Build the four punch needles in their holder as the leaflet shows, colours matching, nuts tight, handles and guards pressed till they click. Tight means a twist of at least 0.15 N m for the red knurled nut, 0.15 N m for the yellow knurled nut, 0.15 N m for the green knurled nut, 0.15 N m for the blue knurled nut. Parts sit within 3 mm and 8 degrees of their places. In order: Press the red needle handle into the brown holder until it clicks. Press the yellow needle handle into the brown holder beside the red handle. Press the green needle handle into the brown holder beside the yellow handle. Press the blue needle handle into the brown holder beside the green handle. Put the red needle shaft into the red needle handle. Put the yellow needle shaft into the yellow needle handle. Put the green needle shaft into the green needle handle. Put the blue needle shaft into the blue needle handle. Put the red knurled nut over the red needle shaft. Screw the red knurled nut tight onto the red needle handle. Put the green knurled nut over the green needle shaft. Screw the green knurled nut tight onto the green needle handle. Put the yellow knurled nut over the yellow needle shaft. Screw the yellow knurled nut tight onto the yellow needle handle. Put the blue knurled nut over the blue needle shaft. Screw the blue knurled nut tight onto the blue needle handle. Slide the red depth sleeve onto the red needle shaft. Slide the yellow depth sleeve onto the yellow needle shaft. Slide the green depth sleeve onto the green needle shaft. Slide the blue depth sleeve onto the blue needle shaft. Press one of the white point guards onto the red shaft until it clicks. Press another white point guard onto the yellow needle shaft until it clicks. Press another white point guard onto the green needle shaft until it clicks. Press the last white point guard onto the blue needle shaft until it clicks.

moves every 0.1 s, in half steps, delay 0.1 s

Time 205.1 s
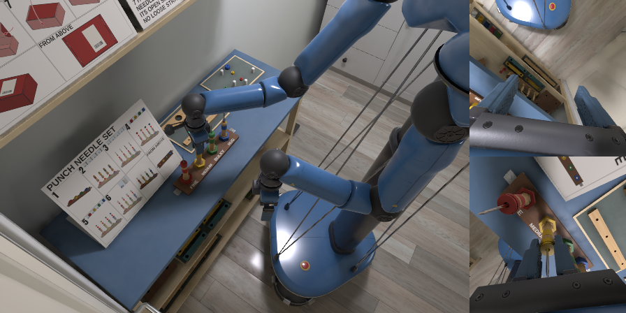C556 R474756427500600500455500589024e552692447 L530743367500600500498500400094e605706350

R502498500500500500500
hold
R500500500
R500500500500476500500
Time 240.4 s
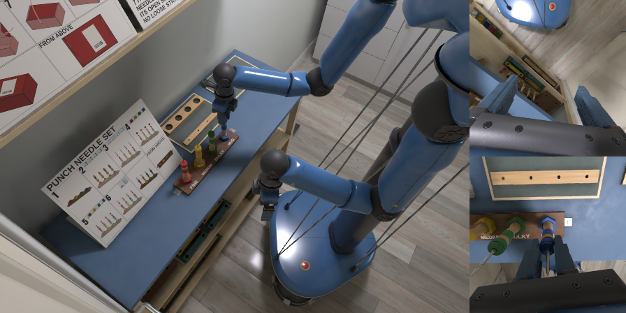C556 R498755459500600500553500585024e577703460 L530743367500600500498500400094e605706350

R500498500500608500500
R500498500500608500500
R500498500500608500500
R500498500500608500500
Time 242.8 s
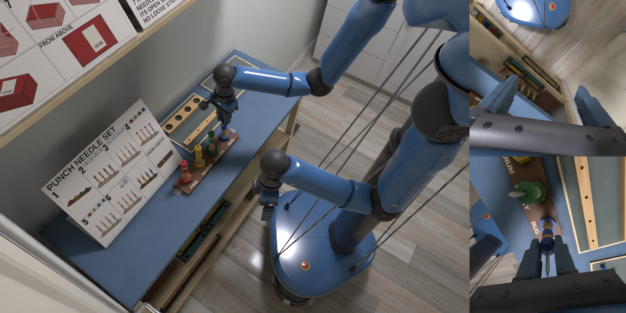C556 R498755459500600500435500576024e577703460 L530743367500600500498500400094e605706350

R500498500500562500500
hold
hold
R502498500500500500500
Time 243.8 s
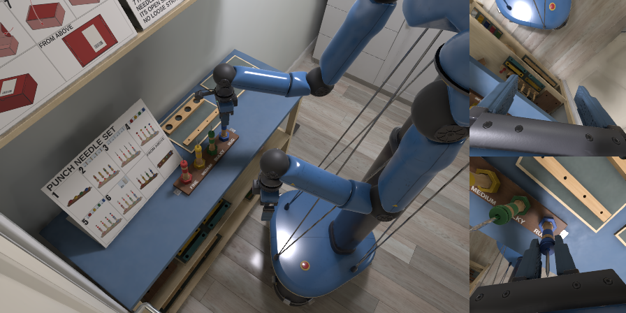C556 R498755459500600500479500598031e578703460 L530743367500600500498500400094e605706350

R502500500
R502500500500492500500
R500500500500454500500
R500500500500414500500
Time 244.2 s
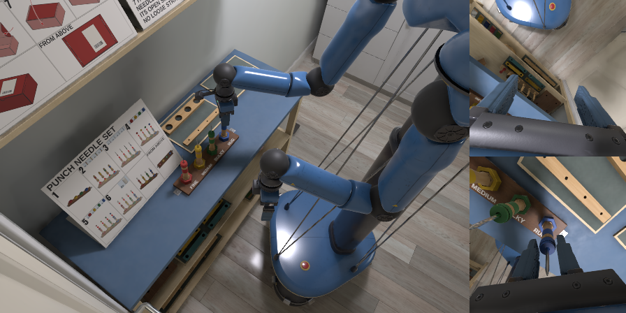C556 R498755459500600500471500596031e578703460 L530743367500600500498500400094e605706350

R500500500500396500500
R500500500500392500500
R500500500500392500500
R500498500500390500500
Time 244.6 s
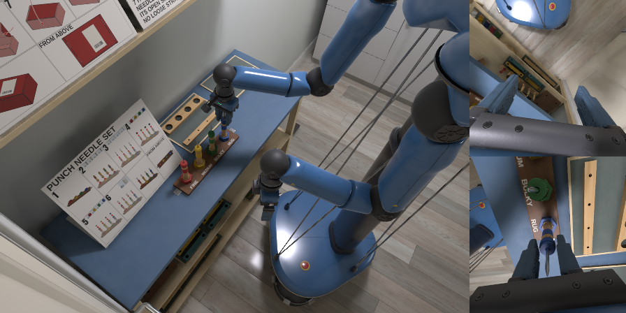C556 R498755459500600500412500547031e578703460 L530743367500600500498500400094e605706350

R500498500500390500500
R500500500500392500500
R502500500500392500500
R502500500500392500500
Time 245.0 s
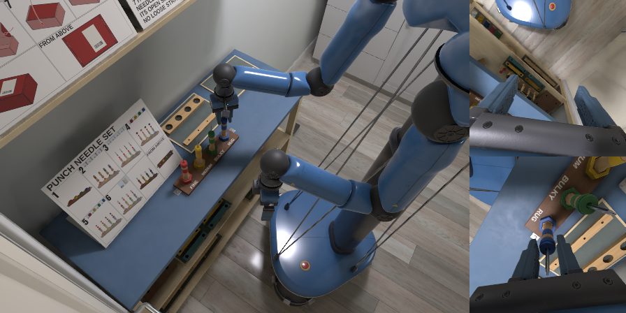C556 R498755459500600500406500465031e577703460 L530743367500600500498500400094e605706350

R500500500500394500500
R500500500500392500500
R500498500500392500500
R500498500500392500500
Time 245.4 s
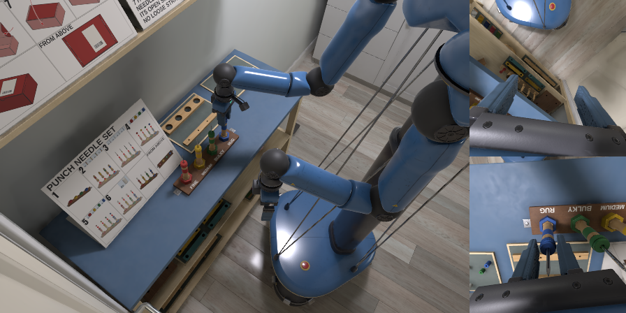C556 R498755459500600500463500407031e578703460 L530743367500600500498500400094e605706350

R500500500500392500500
R500500500500392500500
R500500500500392500500
R500500500500392500500
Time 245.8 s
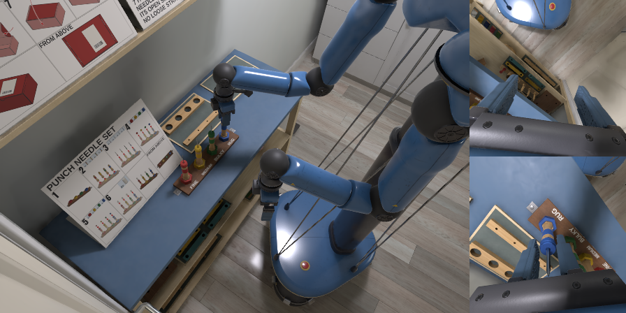C556 R498755459500600500545500410031e577703460 L530743367500600500498500400094e605706350

R502500500500392500500
R502498500500392500500
R500498500500392500500
R500500500500392500500
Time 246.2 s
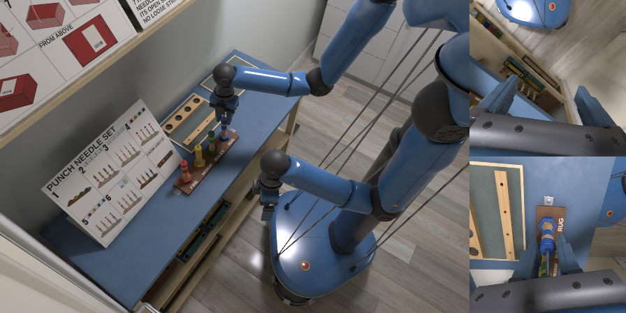C556 R498755459500600500596499473031e577703460 L530743367500600500498500400094e605706350

R500500500500392500500
R500500500500392502500
R500500500500392502500
R502500500500392500500
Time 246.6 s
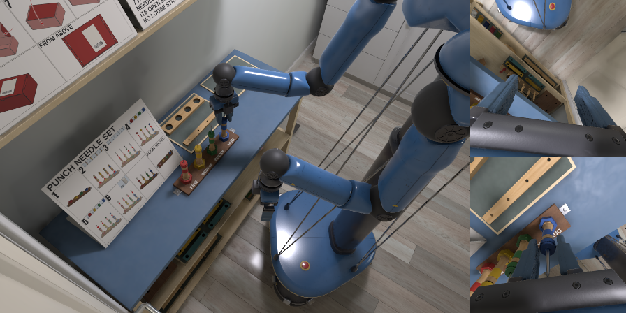C556 R498755459500600500584500554031e577703460 L530743367500600500498500400094e605706350

R500498500500392500500
R500498500500400500500
R500500500500438500500
hold
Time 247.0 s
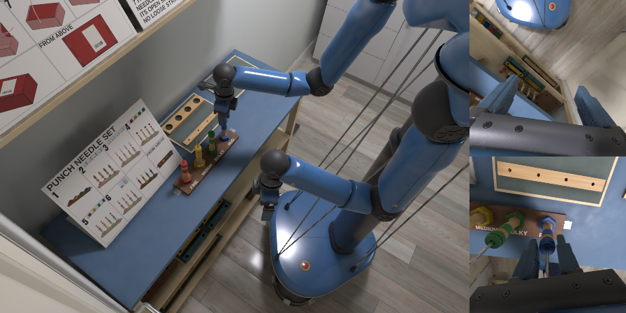C556 R498755459500600500524500597031e577703460 L530743367500600500498500400094e605706350

hold
R500498500500500500481
hold
hold
hold
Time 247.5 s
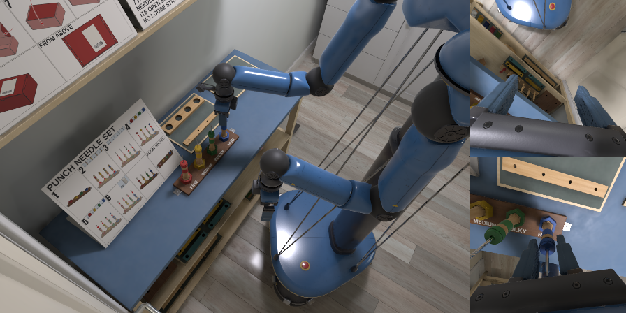C556 R498755459500600500520500598024e577703460 L530743367500600500498500400094e605706350

R502500500500508500500
R502500500500548500500
R500500500500588500500
R500500500500604500500
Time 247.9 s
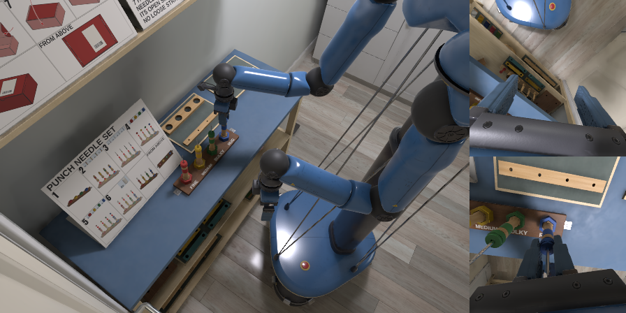C556 R498755459500600500536500593022e577703460 L530743367500600500498500400094e605706350

R502500500500608500500
R502500500500608500500
R500500500500608500500
R500500500500608500500
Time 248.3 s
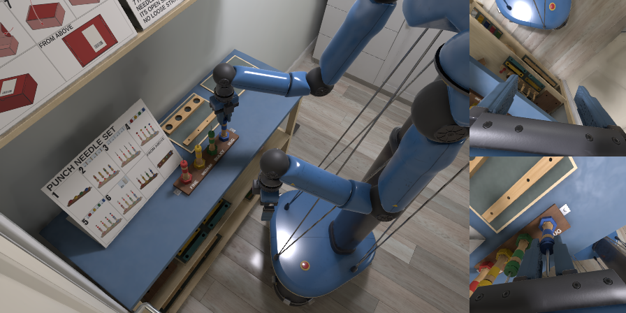C556 R498755459500600500593500538022e577703460 L530743367500600500498500400094e605706350

R500500500500608500500
R500500500500608500500
R500500500500608500500
R500500500500608500500
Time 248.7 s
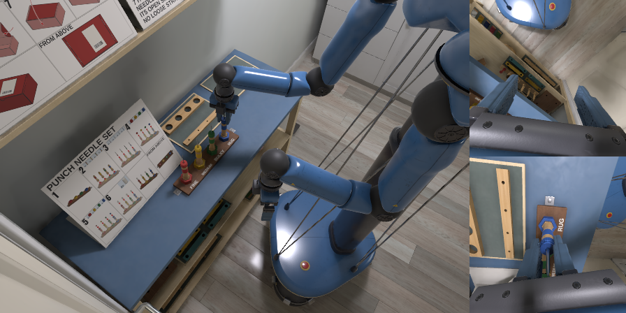C556 R498755459500600500590500456022e577703460 L530743367500600500498500400094e605706350

R500500500500608500500
R500500500500608500500
R500500500500608500500
R500500500500608500500
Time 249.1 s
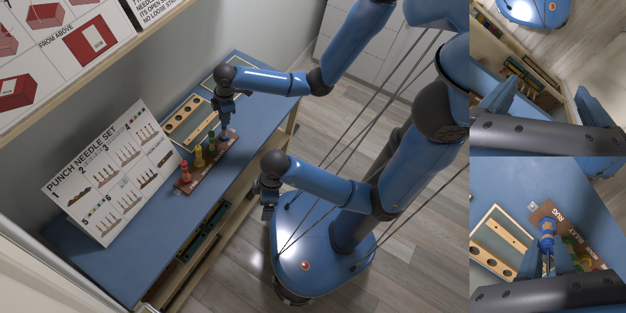C556 R498755459500600500528500404022e578703460 L530743367500600500498500400094e605706350

R500500500500608500500
R500500500500608500500
R500500500500608500500
R500500500500608500500
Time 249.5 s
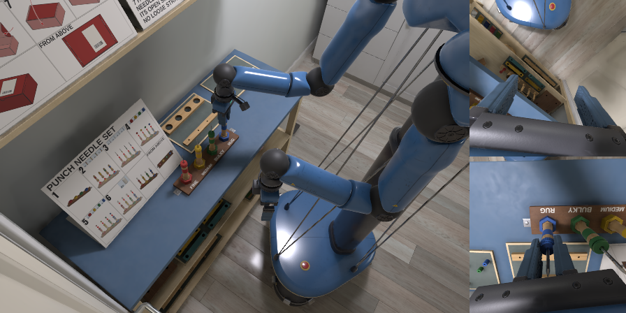C556 R498755459500600500447500415022e578703460 L530743367500600500498500400094e605706350

R500500500500610500500
R500500500500608500500
R500500500500608500500
R500500500500608500500
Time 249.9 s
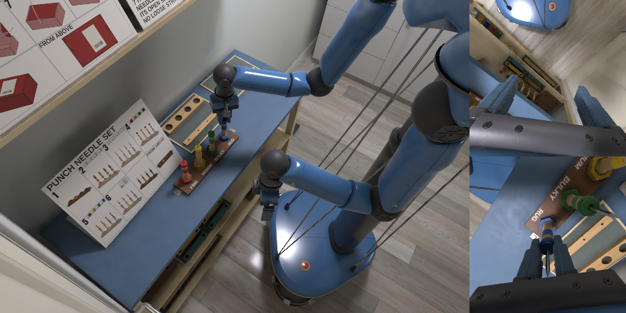C556 R498756459500600500402500482022e577703460 L530743367500600500498500400094e605706350

R502500500500608500500
R502500500500608500500
R500500500500608500500
R500500500500608500500
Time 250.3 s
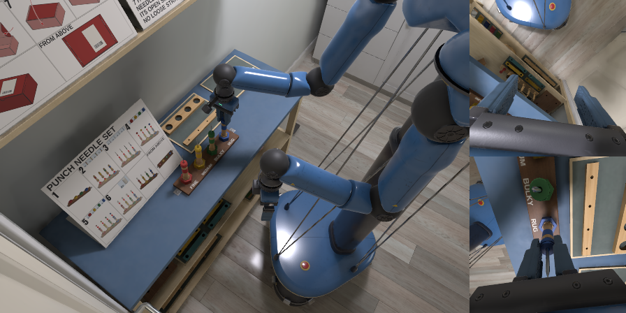C556 R498756459500600500421500561022e578703460 L530743367500600500498500400094e605706350

R502500500500602500500
R502500500500562500500
R500500500500520500500
hold
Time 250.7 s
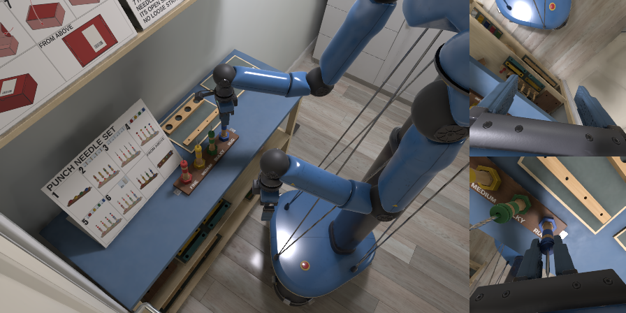C556 R498756459500600500477500597022e577703460 L530743367500600500498500400094e605706350

R502500500500500500500
R502500500500500500510
R502500500500500500508
hold
hold
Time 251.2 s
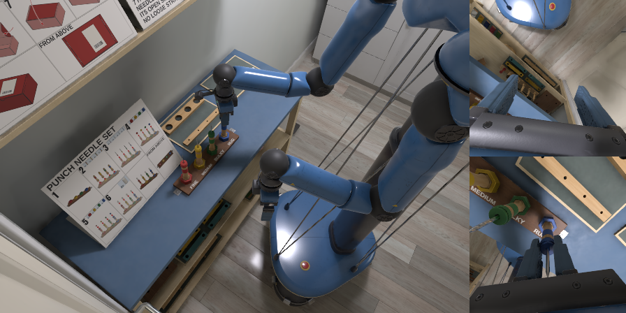C556 R498756459500600500479500598022e578703460 L530743367500600500498500400094e605706350

hold
hold
R498500500500492500500
R498500500500456500500
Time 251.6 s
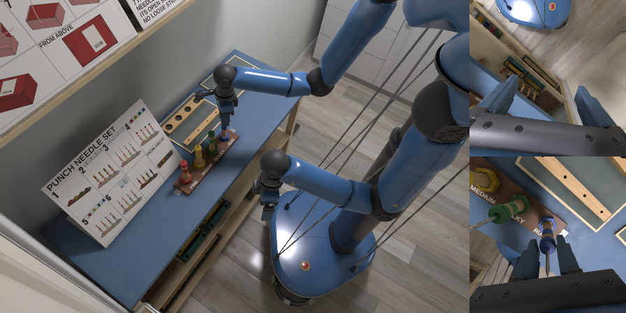C556 R498756459500600500478500597030e578704460 L530743367500600500498500400094e605706350

R500498500500418500500
R500498500500402500500
R500500500500400500500
R500500500500398500500
